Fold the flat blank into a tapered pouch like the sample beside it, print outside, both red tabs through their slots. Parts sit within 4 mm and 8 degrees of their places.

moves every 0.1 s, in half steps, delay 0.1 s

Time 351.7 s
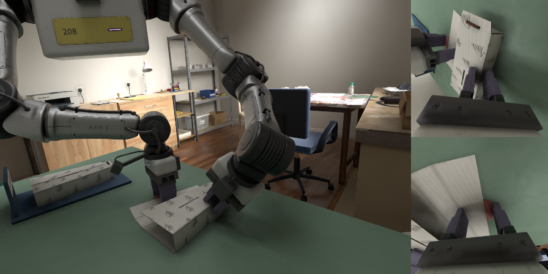C516 R468578391502600497449504586052e389513379 L500570368449576540560565453019e527510427

R495500504
R493508510
R494508505
R501506496
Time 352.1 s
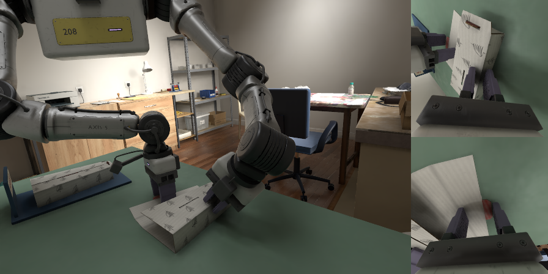C516 R468578391502600496449505586051e388513379 L500570368449576540560565453019e527510427

R505502489
R506498487
R504494491
R504488491
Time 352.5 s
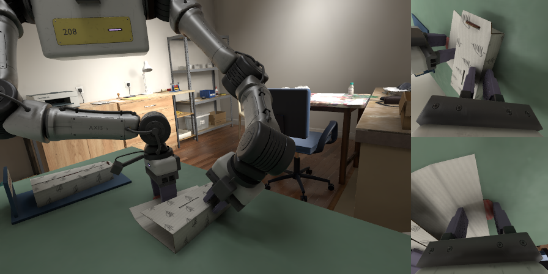C516 R468578391502600497449503586052e389513379 L500570368449576539560565453019e527510427

R504486491
R504488491
R499494497
R498496499
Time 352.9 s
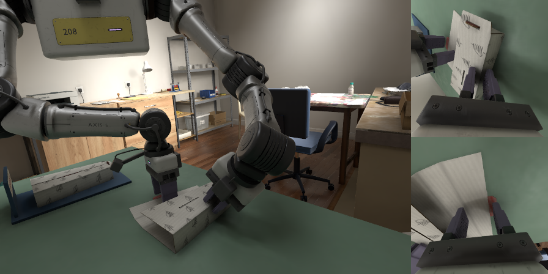C516 R469576389503600496449505586051e389512378 L500570367449576540560565453019e527510427

R499496497
R499500497
R501506496
R502508494
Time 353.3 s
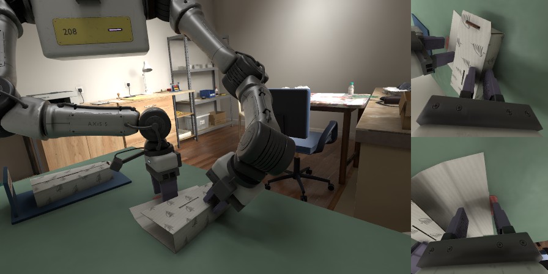C516 R470575388503600496449505586051e389512378 L500570367449576540560565453019e527510427

R503506492
R505504493498500499500
R505506493495500497500
R502508497
